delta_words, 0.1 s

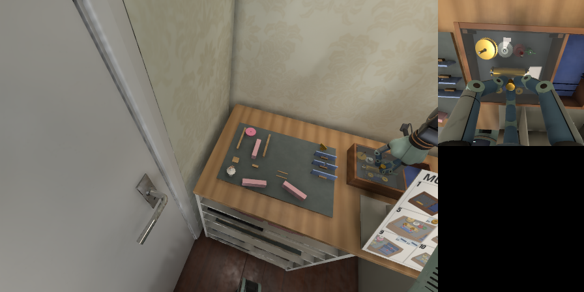R 583 622 350, -2 100 2, 66 3 -75, 12, tips 0 -14 147, 11 7 146, -13 7 147. Base. Camera 698, 0 82 58, 100 0 0

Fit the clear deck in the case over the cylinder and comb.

R left 1 down 1 away 2 cw 1 close 12t500510495i490493493m513492493 B500500500
